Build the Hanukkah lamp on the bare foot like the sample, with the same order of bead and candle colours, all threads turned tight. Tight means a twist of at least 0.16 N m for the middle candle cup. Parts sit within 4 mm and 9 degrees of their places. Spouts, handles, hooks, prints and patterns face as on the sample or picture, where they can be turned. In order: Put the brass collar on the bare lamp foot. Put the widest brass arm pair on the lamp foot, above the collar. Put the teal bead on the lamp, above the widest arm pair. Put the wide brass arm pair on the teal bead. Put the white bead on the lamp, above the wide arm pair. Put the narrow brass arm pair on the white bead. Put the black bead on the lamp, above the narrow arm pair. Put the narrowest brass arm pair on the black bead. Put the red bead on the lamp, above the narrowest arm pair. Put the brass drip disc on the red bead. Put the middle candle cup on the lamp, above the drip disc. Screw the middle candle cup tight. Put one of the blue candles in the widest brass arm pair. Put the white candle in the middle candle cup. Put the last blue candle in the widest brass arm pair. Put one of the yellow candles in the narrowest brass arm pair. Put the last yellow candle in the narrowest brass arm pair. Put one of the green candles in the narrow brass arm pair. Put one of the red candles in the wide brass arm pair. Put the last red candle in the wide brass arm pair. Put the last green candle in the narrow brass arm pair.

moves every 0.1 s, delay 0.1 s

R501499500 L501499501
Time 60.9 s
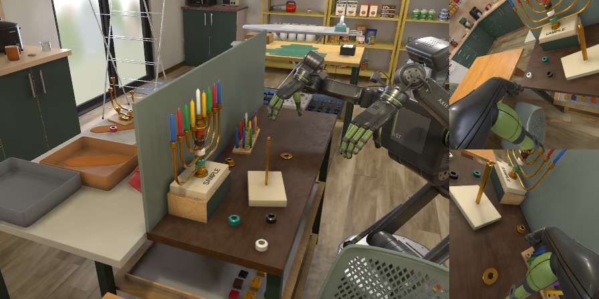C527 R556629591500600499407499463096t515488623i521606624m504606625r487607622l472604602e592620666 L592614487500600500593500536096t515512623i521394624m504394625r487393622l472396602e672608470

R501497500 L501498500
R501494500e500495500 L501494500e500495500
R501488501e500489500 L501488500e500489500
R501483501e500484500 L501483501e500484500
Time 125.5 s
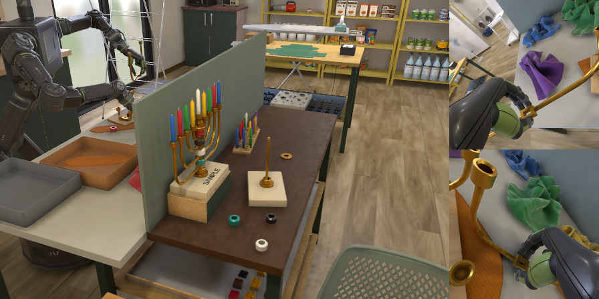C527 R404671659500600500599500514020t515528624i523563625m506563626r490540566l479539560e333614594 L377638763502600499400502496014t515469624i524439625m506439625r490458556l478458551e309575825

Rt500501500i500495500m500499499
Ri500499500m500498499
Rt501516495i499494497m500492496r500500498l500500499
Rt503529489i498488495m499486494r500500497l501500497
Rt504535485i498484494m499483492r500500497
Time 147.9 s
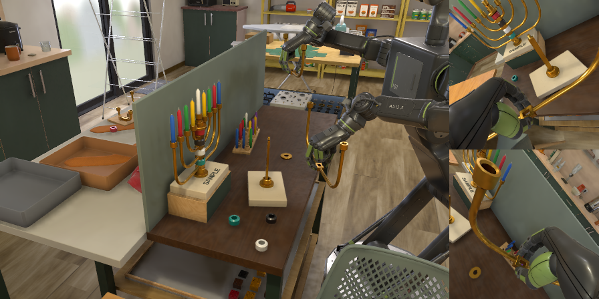C527 R558588599500600500400500493014t514531624i524560625m506561625r490543556l478542551e595569671 L568638506498600501600502506014t514468624i522439625m505439625r490458556l478458551e637575445

B522520481
B519517484
Rt504532486i498485494 B516514487
B512511490
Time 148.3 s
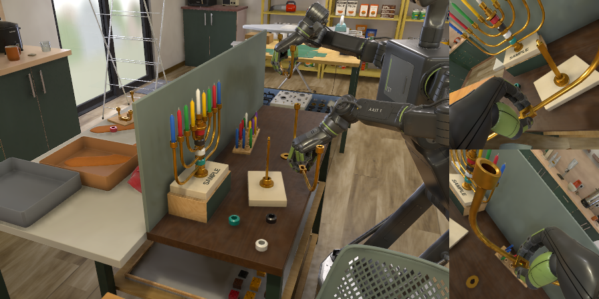C527 R551588596500600500400500499014t514531624i524560625m506561625r490543556l478542551e592569666 L555638502498600501600502500014t514468624i522439625m505439625r490458556l478458551e621575438

B508508492
B506505495
hold
hold
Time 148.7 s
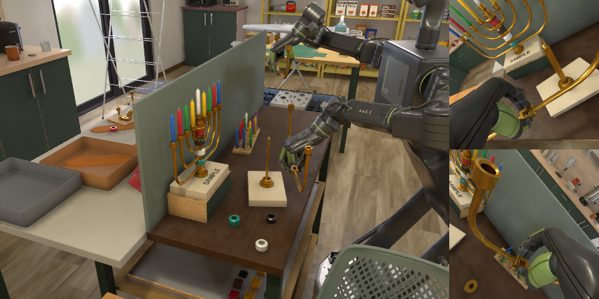C527 R548588595500600500400500501014t514531624i525560625m507561626r490543556l478542551e591569664 L550638501498600501600502497014t514468624i522439625m505439625r490458556l478458551e614575435

hold
hold
Rt505532486i497486494
hold
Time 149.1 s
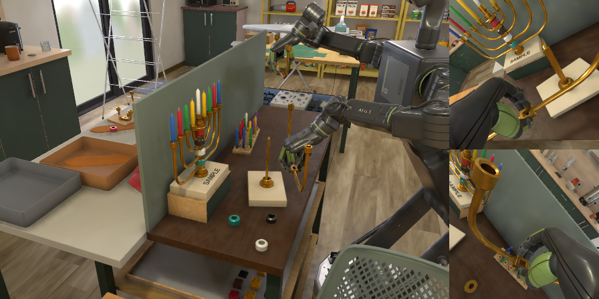C527 R548588595500600500400500501014t514531624i525560625m507561626r490543556l478542551e591569664 L550637501498600501600502497014t514468624i522439625m505439625r490458556l478458551e614575435

hold
hold
hold
L497492505
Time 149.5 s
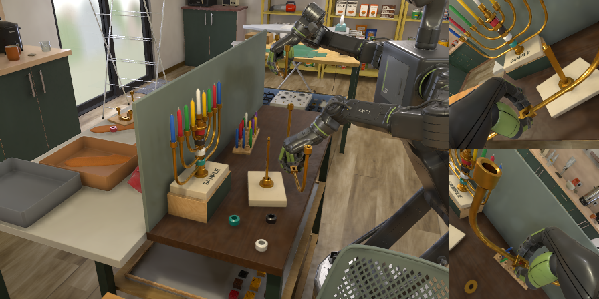C527 R547588595500600500400500501015t515531624i525560625m507561626r490543556l478542551e591569664 L550638501498600501600502497014t514468624i522439625m505439625r490458556l478458551e614575435

L493486510
L487479516
L483474520500500501500
Rt506532486 L479470523
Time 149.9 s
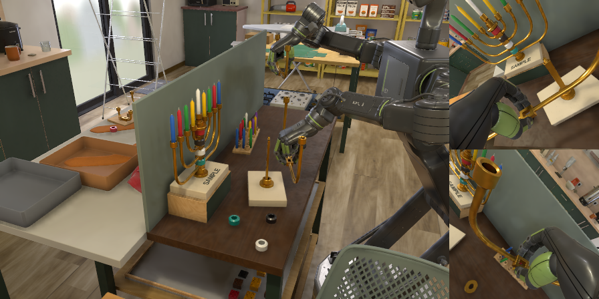C527 R547588595500600500400500501015t515531624i525560625m507561626r490543556l478542551e591569664 L544630507498600501600502497014t514469624i522439625m505439625r490458556l478458551e607571439

L477468525
L478472522500500501500
L480479519e482488519
L488490516e486491516
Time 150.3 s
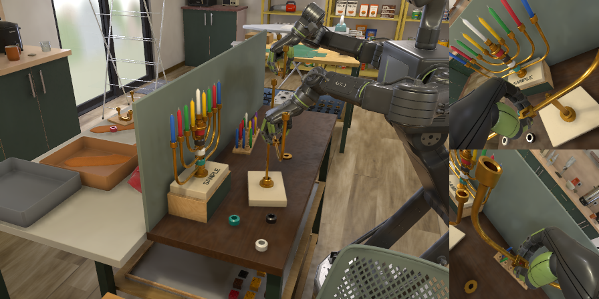C527 R547588595500600500400500501015t516531624i525560625m507560625r490543556l478542551e591569664 L534619517497600501600503497014t514468624i522439625m505439625r490458556l478458551e598566448

L497497514
L501500508
hold
hold
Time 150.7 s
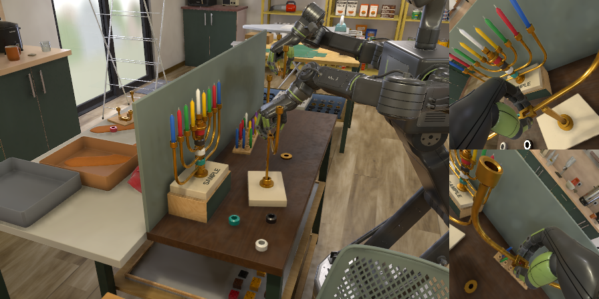C527 R547588595500600500400500501015t516531624i525560625m507560625r490543556l478542551e591569664 L533619521497600501600503497014t514468624i522439625m505439625r490458556l478458551e595565451

L502498500
L501498502t504471488i499517493m500513494
L501497511501501500500t504475490i500515494m500512495
L501497519502502499500t503477492i500514495m500510496
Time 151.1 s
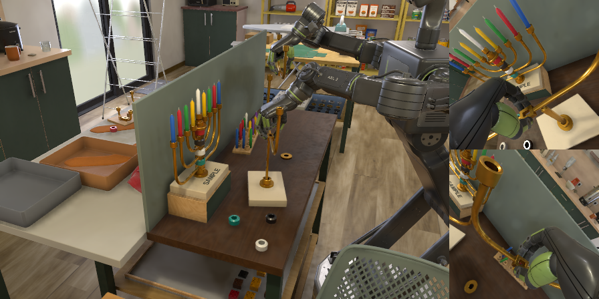C527 R547588595500600500400500501015t516531624i525560625m507560625r490543556l478542551e591569664 L533619522497600502600503497015t514469624i523439625m505439625r490458556l478458551e594565452

L500501518t503479493i499512496
L500506511501501500500t503480493i498510496m500509496
L501509504t503481494
L502510500m500508496
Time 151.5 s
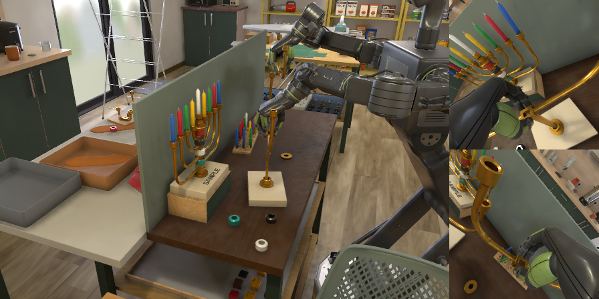C527 R547588596500600500400500501015t516531624i525560625m507560625r490543556l478542551e591569664 L532621528498600503600502495015t514469624i524440625m505439625r490458556l478458551e592566455

L502509500t502482495i498509497m500508497
L501510500t503481494m500507497
L501514500501500500500
L501518499504500500500t503482494e501510497
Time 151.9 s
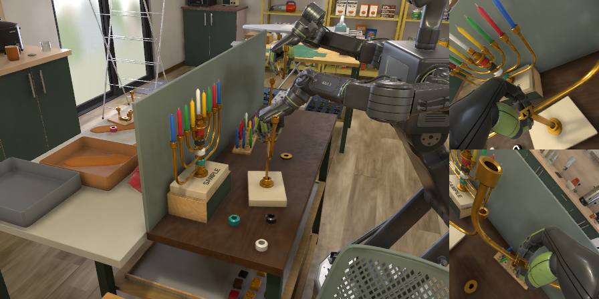C527 R547588595500600500400500501015t516531624i525560625m507560625r490543556l478542551e591569664 L532626528498600504600502495016t514470624i524439625m506439625r490458556l478458551e591568456

L501518498510501500500
L501517497515501499500
L501516496518500499500
L501517497518500499500
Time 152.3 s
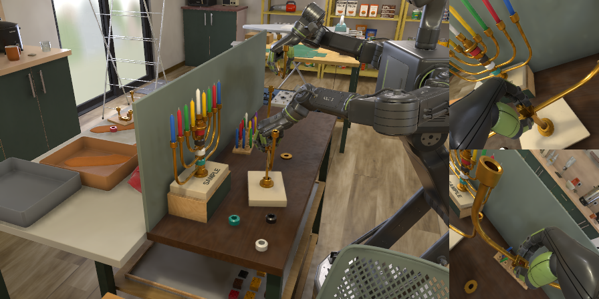C527 R547588595500600500400500501015t516531624i525560625m507560625r490543556l478542551e591569664 L532635527499597523600502495016t515470624i524439625m506439624r490458556l478458551e596577449

L501521497514500500500
L501525498509500500500
L501532500505500500500e501519501
L501538500e499519503
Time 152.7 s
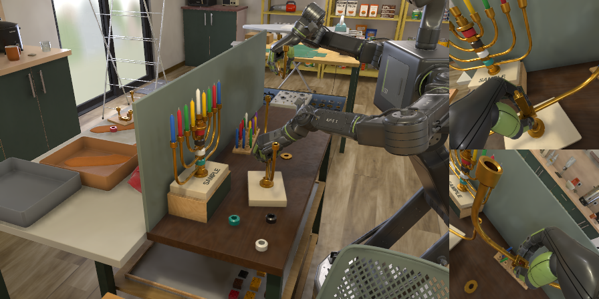C527 R547588595500600500400500501015t516531624i525560625m507560625r490543556l478542551e591569664 L532644527500593537600502495016t515470624i524439625m506439624r490458556l478458551e599583446

L501534500e497518506
Rt503532486i496484494 L502526501499500500500e497513505
L501514501498500501500m500505498
L501508501497500501500
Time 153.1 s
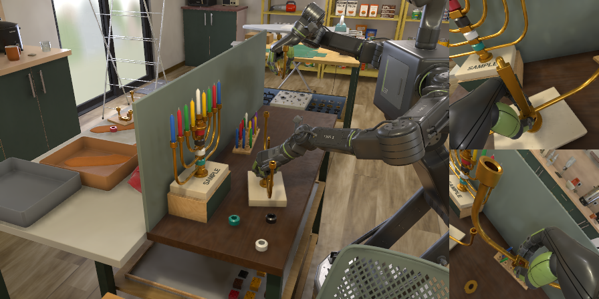C527 R547588595500600500400500501015t516531624i524561625m506560625r490543556l478542551e591569664 L532659527500593536600502495016t515470624i524439625m506439624r490458556l478458551e598591448

hold
hold
hold
hold
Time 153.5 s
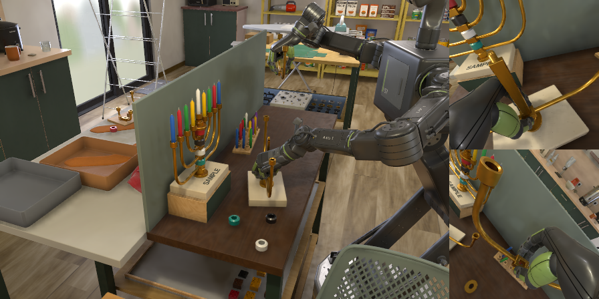C527 R548588595500600500400500501015t516531624i524561625m506560625r490543556l478542551e591569664 L532659527499594535600503495016t515469624i524439625m506439624r490458556l478458551e598592448

L501498500
hold
hold
L501499500
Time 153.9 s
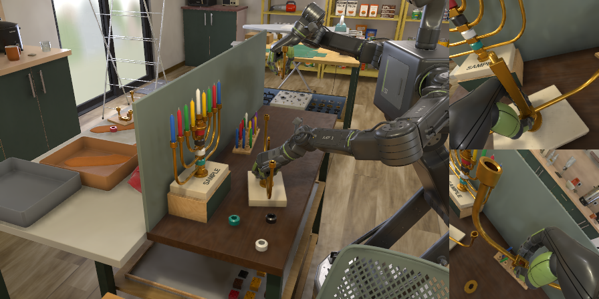C527 R547588595500600500400500501015t516531624i524561625m506560625r490543556l478542551e591569664 L532659527500594535600502495016t515469624i524439625m506439624r490458556l478458551e598591448

hold
L501498500
hold
hold
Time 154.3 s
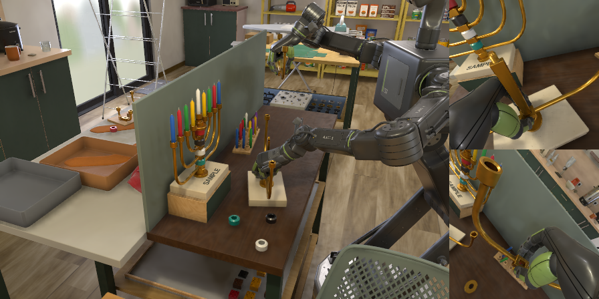C527 R547588595500600500400500501015t516531624i524561625m506560625r490543556l478542551e591569664 L532659527500594535600502495016t515469624i524439625m506439624r490458556l478458551e598591448

hold
L501499500t501487496i499508497m500505499
Lt500496499i500503499m500502500
Lt500501500i500499500m500499500
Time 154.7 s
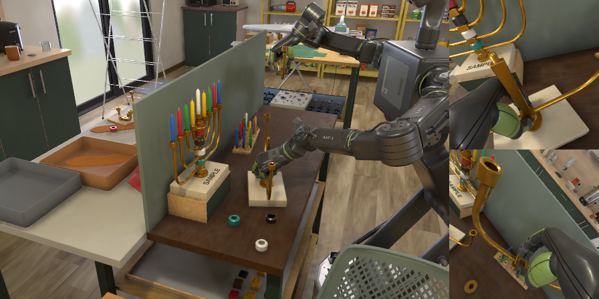C527 R547588595500600500400500501015t516531624i524561625m506560625r490543556l478542551e591569664 L532659527499594535600502495016t515470624i524439625m506438625r490458556l478458551e598591448

Lt500503500i500497500m500497500
Rt502532486m499485493 Lt500504500i500495500m500495500
Lt500506500i500492500m500493500r500500503l501502504
Lt500504500i500494500r500501504l500501503
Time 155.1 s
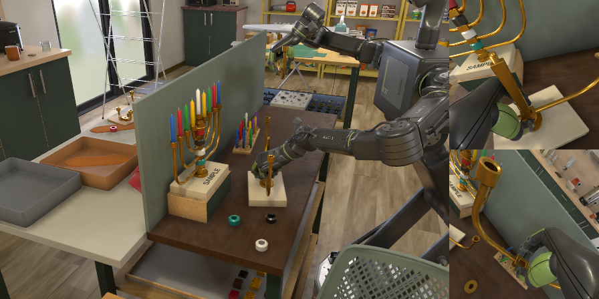C527 R547588595500600500400500501015t515531624i523561625m506560626r490543556l478542551e591569664 L532659527499594535600502495024t515474624i524434625m506434625r490458556l478458551e598591448

Lr500500505l501502506
L501498500r500501505l500501503
L501490499r499500503l500500503
L501480497r499500502l500500502
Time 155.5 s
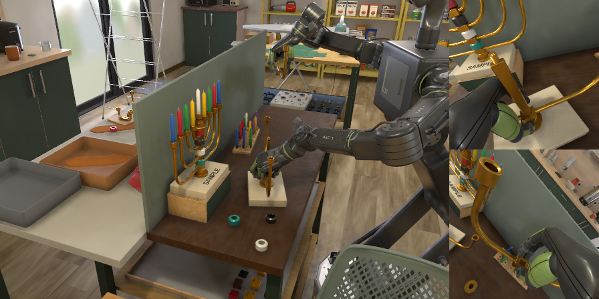C527 R547588595500600500400500501015t515531624i523560625m507560626r490543556l478542551e591569664 L532658527499594535600502495032t515477624i524430625m506430625r490459563l478460557e598591448

L499468493502499499500r500500502
L495460488504499499500l501500501
L486459481505499500500l501500501
L478466475506499500500r500501501e506480493
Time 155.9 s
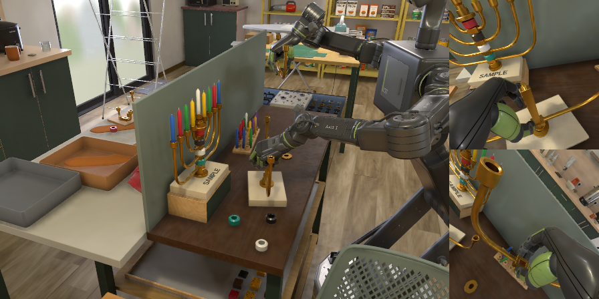C527 R547588595500600500400500501015t515531624i523560625m507560626r490543556l478542551e591569664 L530644523500592538600502496032t515477624i524430625m506430625r490459565l479460558e600585445

L470479470505498499500
L466490467504498499500r500501501
L468499464505499499500
L472506460505499500500
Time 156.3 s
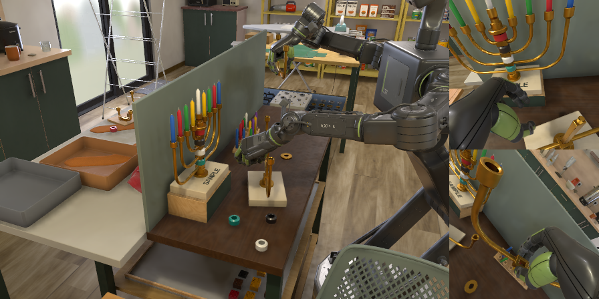C527 R547588595500600500400500501015t515531624i523560625m507560626r490543556l478542551e590569664 L517637510500589545600501499032t515477624i524430625m506430625r490460566l479461559e602580443

L479512458504499500500
Ri498484493m499484492 L485516457504499500500
L490521457504498500500
L494524457504498500500
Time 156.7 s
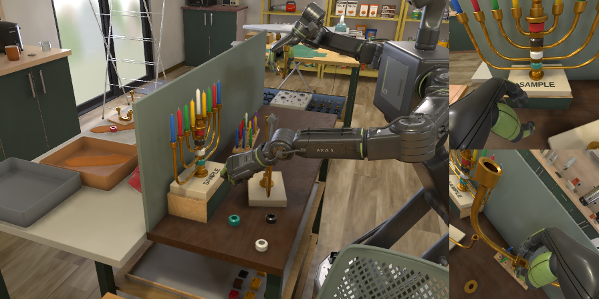C527 R547588595500600500400500501014t515531624i525560625m507560626r490543556l478542551e591569664 L507644490499586552600500501032t515477624i524430625m506430625r490460566l479461559e603589443

L496526459503499500500
Rt504532486i496486494m498483491 L497527462503499500500
L499524474e495517509
L500519486501500500500e495511509
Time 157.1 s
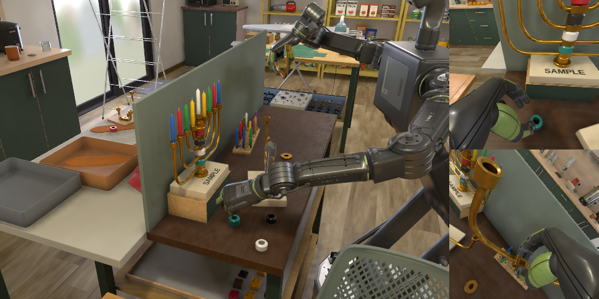C527 R547588595500600500400500501015t515531624i524560625m508560626r490543556l478542551e591569664 L505654475499583556600499503032t515477624i524430625m506430625r490460566l479461559e603597444

L500509496
hold
L501498501
hold
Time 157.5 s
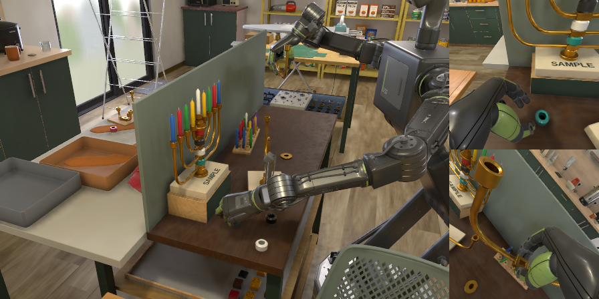C527 R547588595500600500400500501015t515531624i523560625m508560626r490543556l478542551e591569664 L505658473499583556600499502032t515477624i524430625m506430625r490460566l479461559e602600446

hold
Lt500503501i499495501m500504498
Lt500514502i497483502m499516487
Rt505532486i498485494m497482491 Lt500526501i494474501m499526468
Lt501529498i494474498m500519463
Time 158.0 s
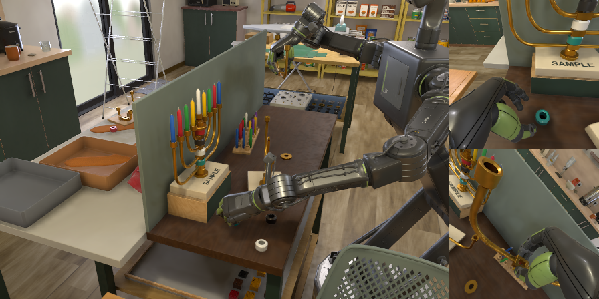C527 R547588595500600500400500501015t515531624i524560625m507560626r490543556l478542551e591569664 L505659473499583556600499502047t514492626i521412628m505448609r490460566l479461559e602600446

Lt501521497i495483496m501508471
Rm499485492 Li497492497m501501482
hold
Lm500500495
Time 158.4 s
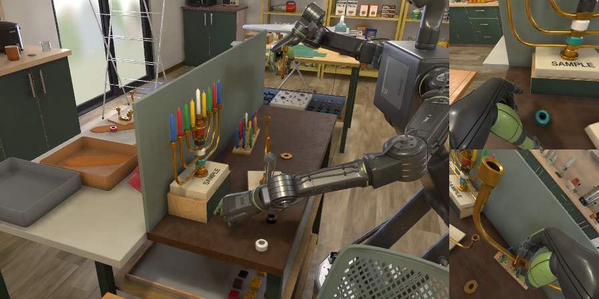C527 R547588595500600500400500501015t516530624i524560625m505560625r490543556l478542551e591569664 L505659473499583556600500502070t515512623i516398625m506456576r490460566l479461559e602600446

Rm501486494
hold
hold
Rt503532486m499484491
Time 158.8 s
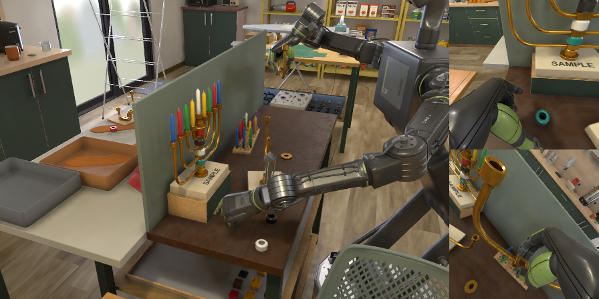C527 R547588595500600500400500501015t516531624i524560625m507560626r490543556l478542551e591569664 L505658473499583556600500502070t515512623i516398625m506456574r490460566l479461559e602600446

hold
hold
hold
hold
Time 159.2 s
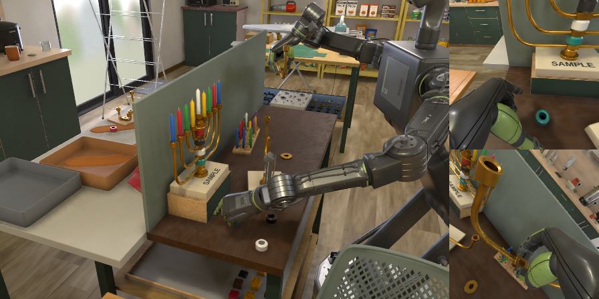C527 R547588595500600500400500501015t516531624i524560625m508560625r490543556l478542551e591569664 L505659473499583556600500502070t515512623i516398625m506456574r490460566l479461559e602600446

Rm497483491
hold
hold
Rm500486493
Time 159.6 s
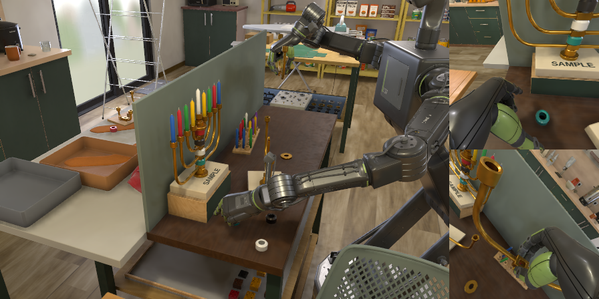C527 R547588595500600500400500501015t516530624i524560625m505560625r490543556l478542551e591569664 L505659473499583556600500502070t515512623i516398625m506456574r490460566l479461559e602600446

hold
hold
hold
hold
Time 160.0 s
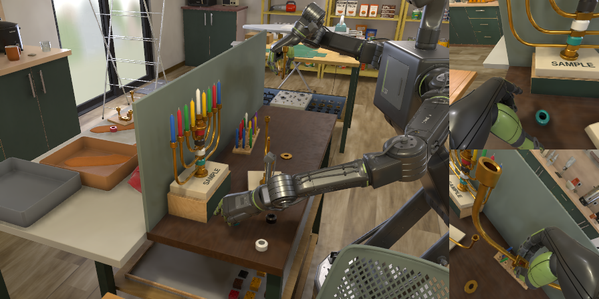C527 R547588595500600500400500501015t516531624i524560625m505560625r490543556l478542551e591569664 L505659473499583556600500502070t515512623i516398625m506456574r490460566l479461559e602600446

hold
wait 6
L501500510t499485502i499510501
L501503518500500501500t499483502i499512501
L500511524t500485501
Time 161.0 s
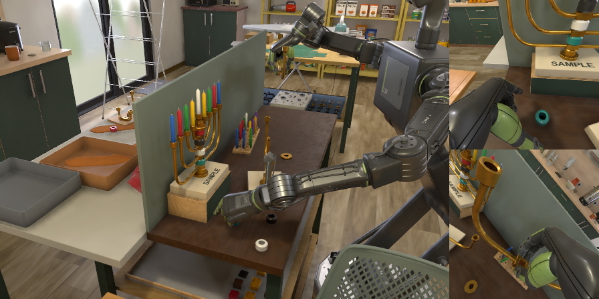C527 R547588595500600500400500501015t516531624i524560625m505560625r490543556l478542551e591569664 L505659475499583556600500502059t515504624i515405627m506456574r490460566l479461559e602600446

L501517524t500489500i500503498
L501519517t500496500i500506499
Rt502532486 L501516506i500503500
L501509500t500494499i500503500m500500499r500500499
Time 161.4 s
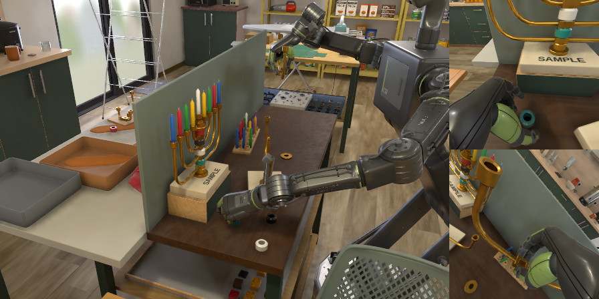C527 R547588595500600500400500501015t516531624i524560625m505560625r490543556l478542551e591569664 L504665483499583556600500502043t515492625i515412626m506456574r490460566l479461559e601603449

Lt500497500i500504500m501500500r499500500
Lt500498500r500500501
Lt501495500i501506500m500500499r500500499
L501500501t500496500i500505500m499500500r501500500
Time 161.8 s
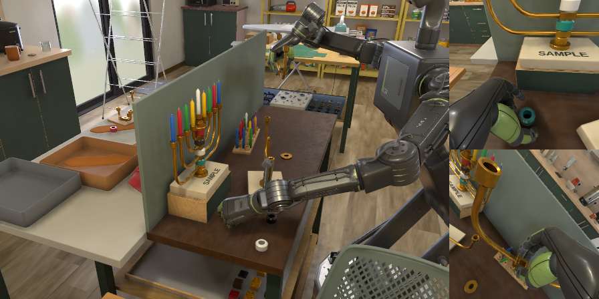C527 R547588595500600500400500501015t515531624i524560625m505560625r490543556l478542551e591569664 L504668483498583556600500502037t515489625i515417626m507456574r490460566l479461559e601605450

L501507500t500490500i500512500
L501512500t500490500i500512500m500500501
L502509500t500490500i500513500r499500500
Lt500490500i500506500
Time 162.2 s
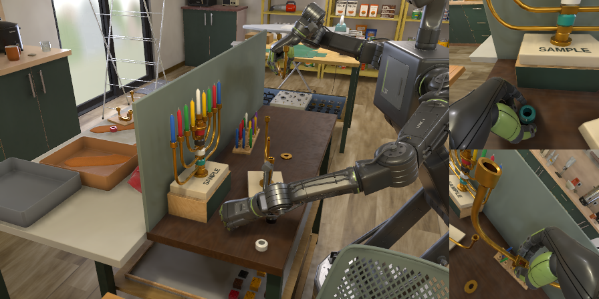C527 R547588595500600500400500501015t515531624i524560625m505560625r490543556l478542551e591569664 L504672483498583556600500502019t515478625i515430626m506456574r491460566l479461559e600607452

Lt500500499i500503499
Lt500494498i501510497m500500498r500500499l500500499
Lt501487496i502517495m500500497r500500497l500500497
Lt501483496i502517495m500500497
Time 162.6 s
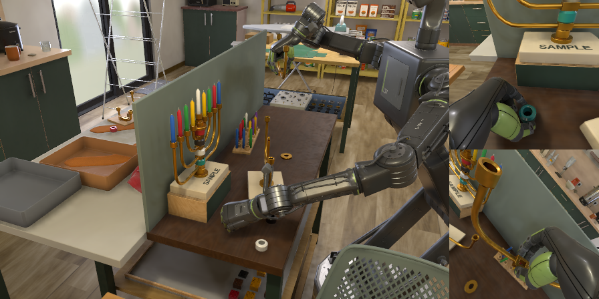C527 R548588595500600500400500501015t515531624i524560625m505560625r490543556l478542551e591569664 L505672482498583556600500502017t515477624i515433625m506456573r490460565l479460559e600607452

Lt501482495m500500497r500500497l501500497
Li503517495m500500497r500500497
Lm500500497l501499498
Lt501483496m500500497r500500497l500500498
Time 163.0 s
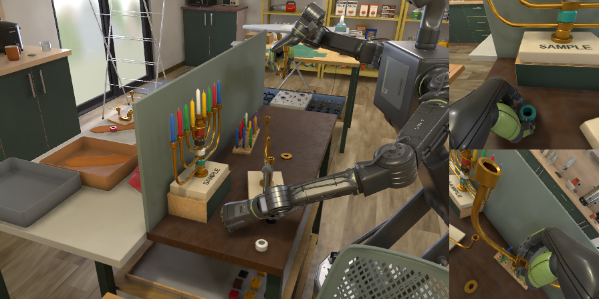C527 R547588595500600500400500501015t515531624i524560625m505560625r490543556l478542551e591569664 L505672483498583556600500502016t515476624i515434625m506456569r490460561l479460555e600607452

hold
Lm500500497r500499497l500500498
L501497501
L501487502m500500497l500499498
L502475504
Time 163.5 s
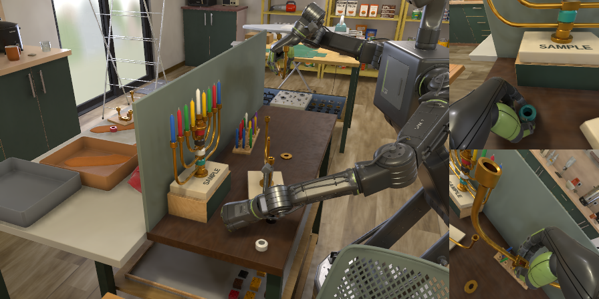C527 R547588595500600500400500501015t515531624i524560625m505560625r490543556l478542551e591569664 L505672483499583556600500502016t515476624i515434625m506456565r490460558l479460552e601606451

L504463511m500499498r500499499l500499499e502474487
L506457519
L507454525
Ri497484493 L509456528r500498499l500499500
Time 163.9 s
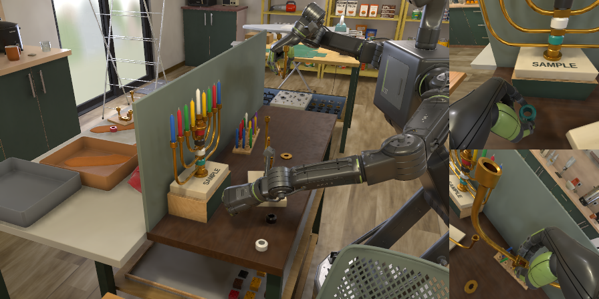C527 R547588595500600500400500501015t515531624i524560625m505560625r490543556l478542551e591569664 L506656488498583556600500503017t515476624i515434625m506455563r490459557l478459551e602594445

L511457528
L514458528e503471494
L519459527e504472494
L524461527e507475493
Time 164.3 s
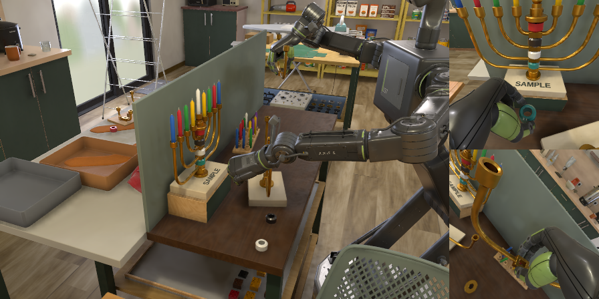C527 R547588595500600500400500501015t515531624i524560625m505560625r490543556l478542551e591569664 L511638500498583556600501502017t515476624i515434625m506455563r490457556l478458551e604581441

L530465525
L534467524
L536471523
L534475523
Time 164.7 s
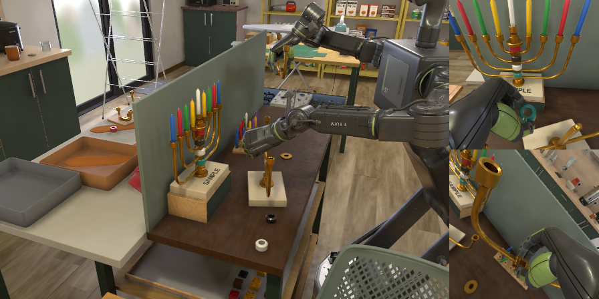C527 R547588595500600500400500501015t515531624i524560625m505560625r490543556l478542551e591568664 L524624511498583556600501503017t515476624i515434625m506455563r490457556l478458551e610574437

L524485523
L513494521
L505498513
L502499505
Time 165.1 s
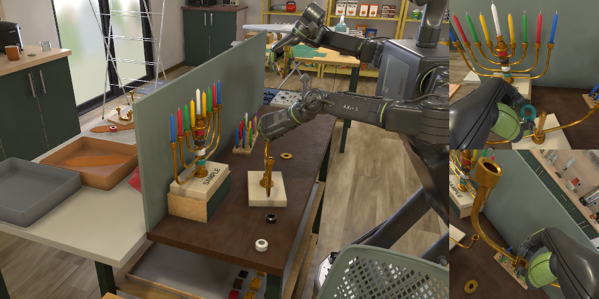C527 R548588595500600500400500501015t515531624i524560625m505560625r490543556l478542551e591568664 L533618520498583556600500502017t515476624i515434625m506455563r490457556l478458551e610573437

hold
hold
hold
hold
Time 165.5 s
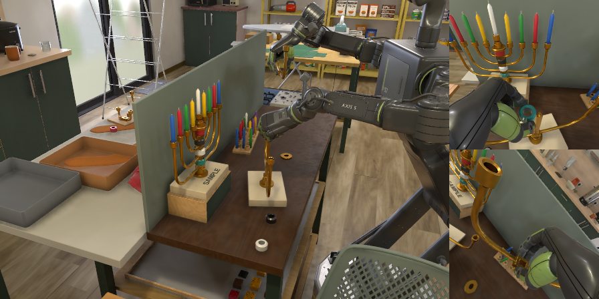C527 R547588595500600500400500501015t515531624i524560625m505560625r490543556l478542551e591568664 L533619520499583556600500502017t515476624i515434625m506455563r490457556l478458551e610573437

L500498511e492496506
L500499521500500499500t503483496r499500500e485495511
L500502520e485497512
L500506512e490500508
